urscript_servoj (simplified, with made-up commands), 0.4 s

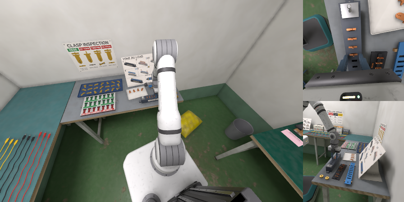R joints 22 44 102 0 34 80, 563 -203 58, 0 0 -100, 98 -22 0, 34. Torso joints 540. Camera -8 117 766, 57 -28 -77, -44 -90 0
servoj([0.3856, 0.7760, 1.7820, 0.0073, 0.5858, 1.4027])
rq_move(175)
set_torso([0.540])

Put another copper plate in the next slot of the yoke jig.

servoj([0.3659, 0.7328, 1.7631, -0.0169, 0.6490, 1.3739])
